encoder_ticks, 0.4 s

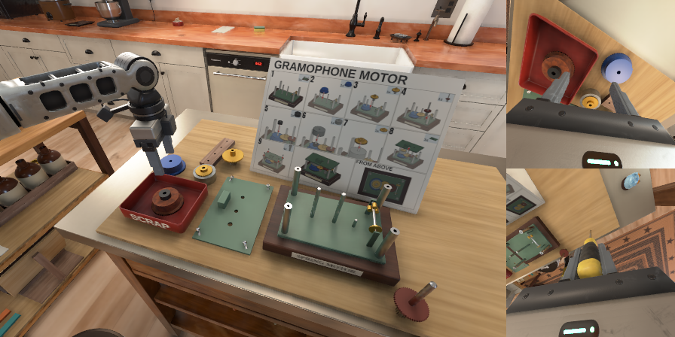R joints 127 65 -99 94 -73 113 -134, 403 -366 325, 2 -1 -100, -25 -97 1, 29. L joints 81 61 -82 84 86 -90 -49, 482 375 94, -1 -1 -100, 95 30 -1, 75. Torso joints 486. Base. Head 18 41. Camera 121 26 457, 72 24 -66, 31 -95 0
3494,2789,923,3119,1215,3333,519,29,2969,2739,1115,3008,3027,1026,1486,75,486,0,0,2048,2255,2514

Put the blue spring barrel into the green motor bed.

3495,2790,924,3119,1216,3334,519,19,2957,2621,1100,2747,3014,1070,1492,78,485,0,0,2048,2255,2514
